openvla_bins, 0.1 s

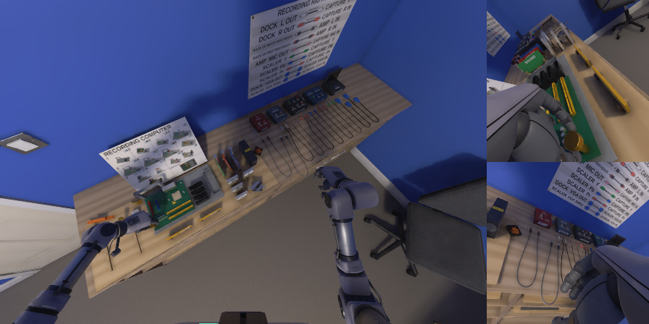R 331 85 707, 0 41 91, -2 -91 41, 32, tips 15 23 124, 23 70 125, 5 70 126, -13 70 122, -33 70 109. L -448 310 796, -1 42 91, -81 53 -26, 12, tips 13 -28 124, 22 -66 125, 5 -45 63, -12 -42 56, -28 -40 51. Base. Head 0 66. Camera 926, 0 -41 -91

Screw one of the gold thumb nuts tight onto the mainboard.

128 128 128 128 128 128 85 128 128 128 128 128 128 128 128 128 128 128 128 128 128 128 128 129 128 129 116 102 40 128 128 128 128 128 128 128 128 128 128 128 128 128 128 128 128 128 128 128 128
